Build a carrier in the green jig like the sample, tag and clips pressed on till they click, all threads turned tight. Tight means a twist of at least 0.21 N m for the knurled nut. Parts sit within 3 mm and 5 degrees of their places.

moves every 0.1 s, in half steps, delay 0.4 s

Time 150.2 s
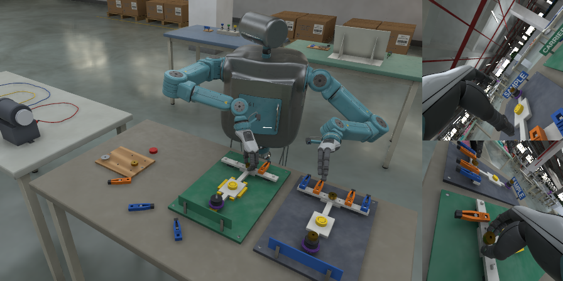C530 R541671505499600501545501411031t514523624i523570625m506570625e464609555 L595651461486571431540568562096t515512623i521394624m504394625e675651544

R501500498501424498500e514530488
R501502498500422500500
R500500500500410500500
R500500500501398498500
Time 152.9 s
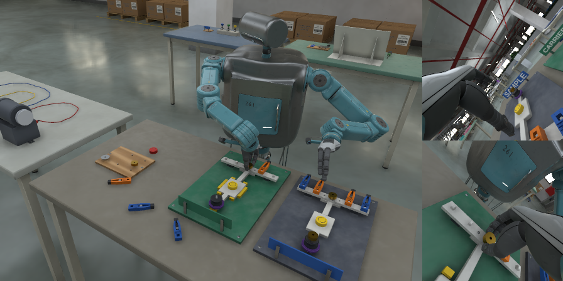C530 R541672504500600500550500587022t515528624i524565626m506565625e500619542 L595651461486571431540568562096t515512623i521394624m504394625e675651544

R499500502501616498500t504522492i498488496m499490496
R500500500501612498500t505524491i498486495m500489495e400482546
R500498500501604498500t505526490e422458541
R501498503501592498500
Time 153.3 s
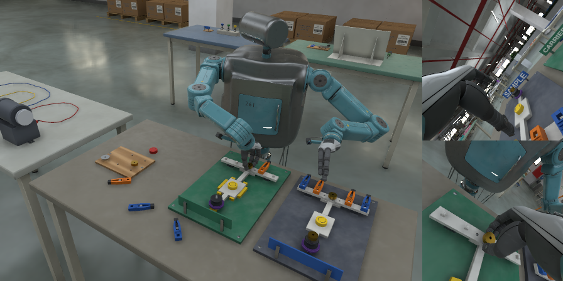C530 R541672504499600499582501557019t514530624i524564626m506564625e481619547 L595651461486571431540568562096t515512623i521394624m504394625e675651544

R499498502499580497500t510527490i496484495m499487495e471438520
R498498499499570497500
R499498497499562497500t514526490m499484494
R497498495499542497500t516526491m500485495
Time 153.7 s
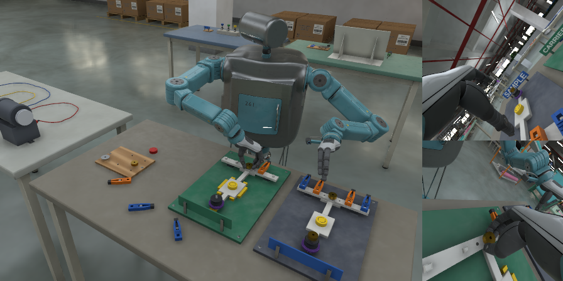C530 R541672504499600500599501483017t508531623i525563625m507564624e465612555 L595651461486571431540568562096t515512623i521394624m504394625e675651544

hold
Rt518520494i496491496m500487496
Rt516514496i496493497m500490497
Rt509512496i497492497m500493497
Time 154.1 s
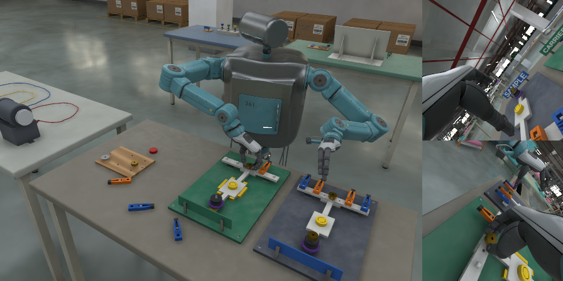C530 R542672505501600500580500440016t506532623i526560625m505566625e464602556 L596651461486571431540568561096t515512623i521394624m504394625e675651544

Rt503514496i496489497m501492497
R501500503501512503500t502522492i496484495m501489495e498510499
R501500504501536504500t502526490i496482494m501487494e496528499
R501500504501560504500e497548497
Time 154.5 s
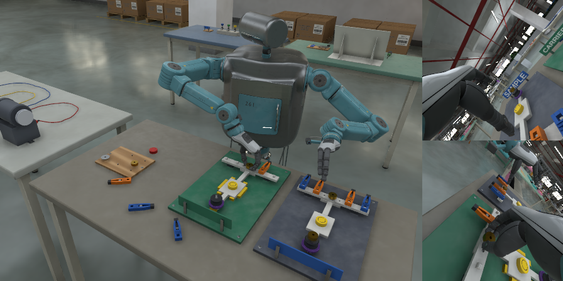C530 R541672504501600500578499437017t519531624i525564626m505563625e463601556 L595651461486571431540568562096t515512623i521394624m504394625e675651544

R501500503499574502500i496484494m500488494e509554490
R502500501497590501500t502525491m500489495
R502500501497590501500t502524491i497485495
R500498500498558499500
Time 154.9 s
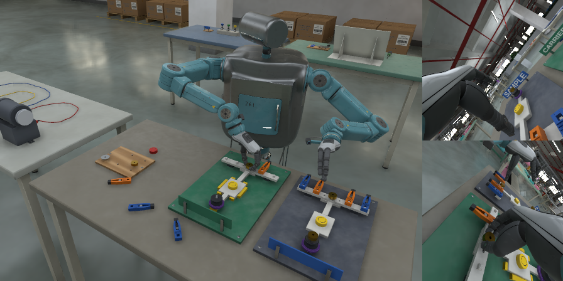C530 R541672505499600500566501425017t518531624i525563626m506563625e463607556 L595651461486571431540568562096t515512623i521394624m504394625e675651544

Rt502522492i497486495m500490495
R500498500t502521493m500490496
Rt502520493i496487495
R501498498499510502500i497487496m501491496
